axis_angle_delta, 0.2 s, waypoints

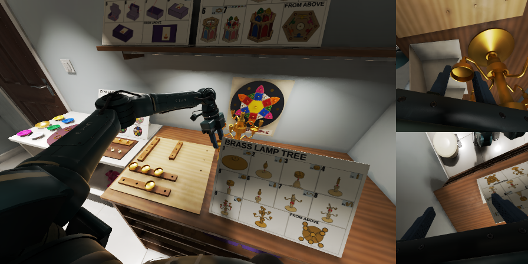R 349 -400 416, -1 0 -100, 0 100 0, 110. L 557 145 182, -5 -35 -93, 97 -23 3, 42. Base. Head 25 35. Camera 109 37 556, 74 35 -57, 42 -91 0

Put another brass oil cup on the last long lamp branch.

right position: 0.0 0.0 0.0
left position: 0.0 -0.1 -0.2; gripper: 5.6
base: 0.0 0.0 0.0
head: -0.1 0.0
